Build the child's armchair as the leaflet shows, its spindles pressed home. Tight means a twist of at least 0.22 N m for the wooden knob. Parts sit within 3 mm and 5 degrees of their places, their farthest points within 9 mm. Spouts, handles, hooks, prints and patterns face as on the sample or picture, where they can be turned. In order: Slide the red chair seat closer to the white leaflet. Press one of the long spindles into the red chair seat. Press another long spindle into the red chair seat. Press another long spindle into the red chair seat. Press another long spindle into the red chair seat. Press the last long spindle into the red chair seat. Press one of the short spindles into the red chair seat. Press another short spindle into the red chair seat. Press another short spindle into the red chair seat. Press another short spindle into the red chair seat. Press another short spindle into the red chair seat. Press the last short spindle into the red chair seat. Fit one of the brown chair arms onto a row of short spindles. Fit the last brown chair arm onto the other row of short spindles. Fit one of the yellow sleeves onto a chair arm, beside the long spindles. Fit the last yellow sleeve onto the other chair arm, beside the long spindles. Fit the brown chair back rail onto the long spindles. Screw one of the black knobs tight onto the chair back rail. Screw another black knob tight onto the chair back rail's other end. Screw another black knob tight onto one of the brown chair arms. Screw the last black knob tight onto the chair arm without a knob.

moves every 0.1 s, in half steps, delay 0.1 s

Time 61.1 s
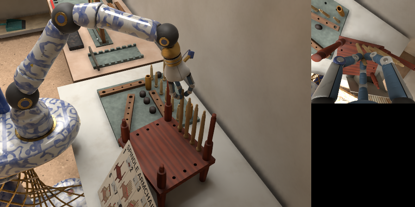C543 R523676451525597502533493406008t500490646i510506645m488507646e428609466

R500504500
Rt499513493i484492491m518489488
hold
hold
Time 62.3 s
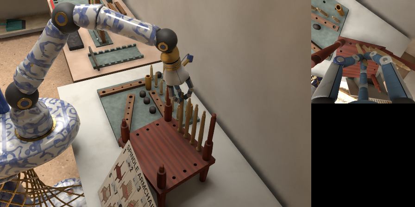C543 R523680451526597502533493406005t500492644i510504645m490508644e428609467

hold
hold
R502512498
R502506498
R500500498
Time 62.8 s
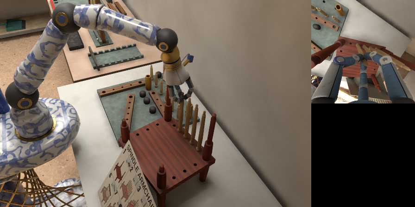C543 R523680451526597502533493406005t500492644i510504645m490507644e428610467

R500496498
hold
R500496498
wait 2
Rt500517490i478488484m522487485
Rt500501500i499500500m501500500
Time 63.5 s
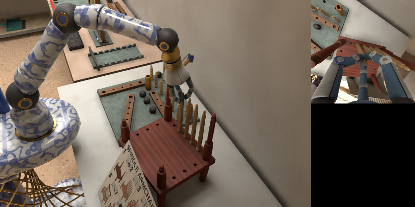C543 R523680451525597502533493406006t500491644i510504645m489507645e428610466

R500492498t500499500i501500500m499500500
R500482498t500499499i501501499m499500499
R498464500t500499499i501501499m500500499
R496448504t500502499i499500500m502499500
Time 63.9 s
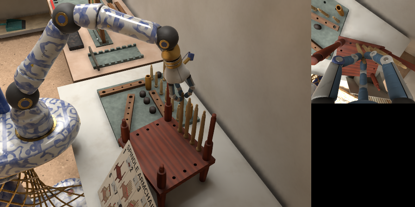C543 R523676451526597502533493406010t500488645i512505645m488508645e428609466

R487436515504504500500t500496499i504503500m496502500e486490501
R478430528510508501500t500493501i505504501m495503501e478486502
R472440550514512503500t500492502i505505501
R473458570518514503500t500494502m497501501
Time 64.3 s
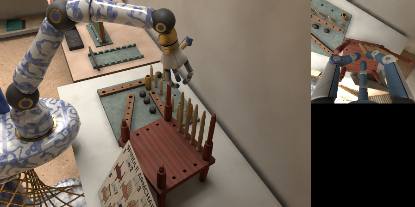C543 R519661457525597507527499404021t500482645i516508646m484510646e423606466

R479488593518514503500i502502501
R486512607518516503500
R492524614518516503500i501501500m499500500
R491530616518514503500
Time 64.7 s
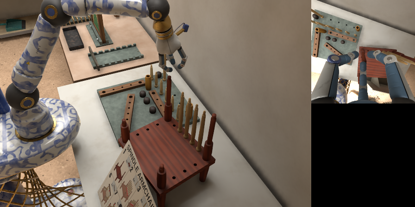C543 R515662480525595517516513402025t500479646i518510647m482510646e419605471

R491530616518514501500
R491530616518514501500
R491530616518514501500
R493530616518514501500
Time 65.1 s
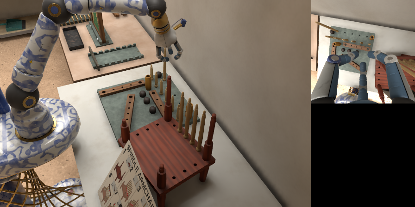C543 R514669507525593526504526404026t500479647i518511646m482510646e417607479

R493530616518514501500
R491530616516512501500e501526546
R492532614512510501500e500530550
R492534614510508501500e504536548
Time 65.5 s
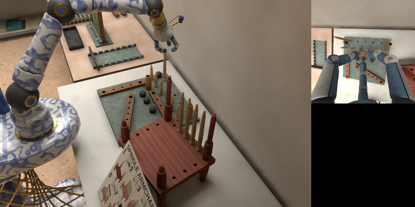C543 R512676533527590534495537407026t500479647i518511646m482510646e418613489

R491534616
R492536614
R492538614
R492538610
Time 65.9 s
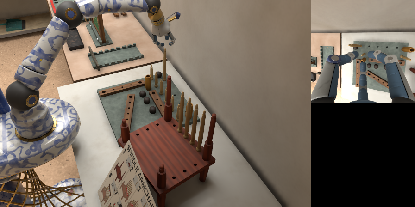C543 R510684559527590535493538408026t500479647i518511646m482510646e421626500

R493540594
R495542574
R499538544
R501530520
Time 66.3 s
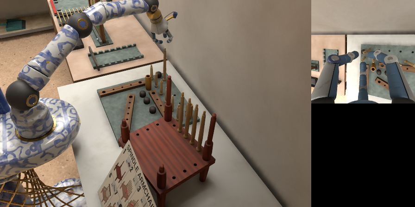C543 R509693575527589535493538408026t500479647i518511646m482510646e425639507

R502518506
R500508500
hold
hold
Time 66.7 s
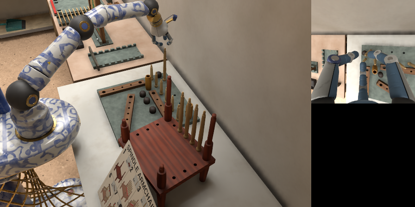C543 R509696576527589536493539408026t500479647i518511646m482510646e425640507

hold
hold
R500510500
R500522500
R500530502
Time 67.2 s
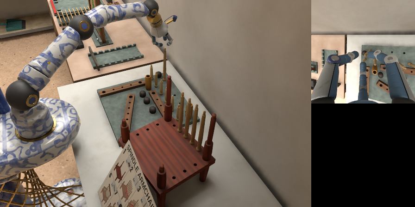C543 R509698576527589536493539408026t500479647i518511646m482510646e425640508

R500536500
R500540500
R500538500t500503500i498499500m502499500
R500534498t500505500i496498500m503498500
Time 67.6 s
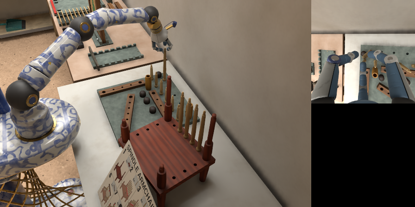C543 R509707576527589536493539408025t500480647i518511646m482510646e425643509

R500528498t500505500i496498500m503498500
R500518500t500505500i496497500m504498500
R500506500t500505500i496497500m504498500
Rt500505500i496497500m504498500
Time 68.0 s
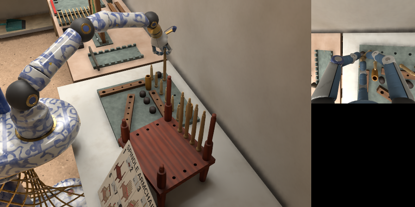C543 R509711576528589536494539408014t500486647i513508647m486508646e425644509

Rt500505500i495498500m504498500
R500500500t500502499i496498498m503498499
Rt500508495i489494493m510494494
Rt500513492i483490488m517490489
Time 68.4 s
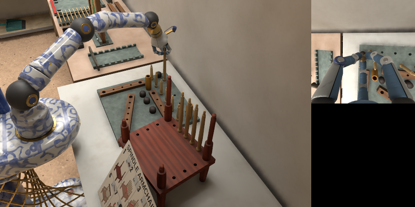C543 R509711576527589536493539408009t500488647i512507647m488506646e425644509

Rt500514492i482489488m518490488
R500498500
R500492500i482490489m518491489
R500482498
